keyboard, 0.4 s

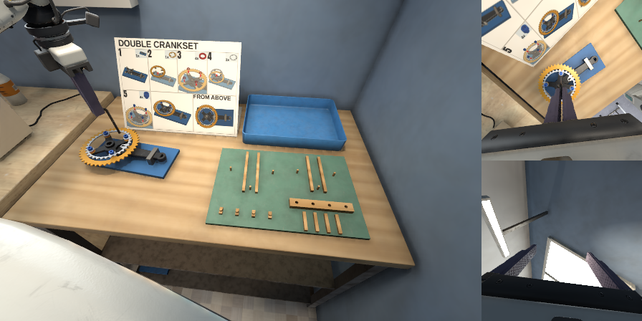R 134 -524 206, -41 -32 85, 15 90 41, 128. L -389 323 477, -1 100 0, 75 1 -66, 5. Base. Head 22 48. Camera 1359, 0 74 67, 100 0 0

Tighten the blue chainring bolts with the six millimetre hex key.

L> d4 f2 w2 q1 x4
